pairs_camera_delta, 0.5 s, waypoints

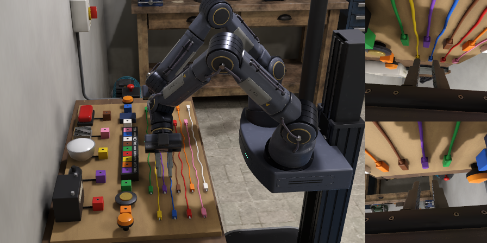R -101 -92 1899, -7 19 98, -100 4 -8, 21. L -54 157 1450, 7 93 -36, 100 -4 9, 21. Camera 913, 0 -88 -48

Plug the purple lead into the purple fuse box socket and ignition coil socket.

R: position x=-2 y=+34 z=+17 rotation rx=+0.0 ry=+0.1 rz=-0.1 | L: position x=-2 y=+33 z=+18 rotation rx=+0.0 ry=+0.0 rz=-0.1
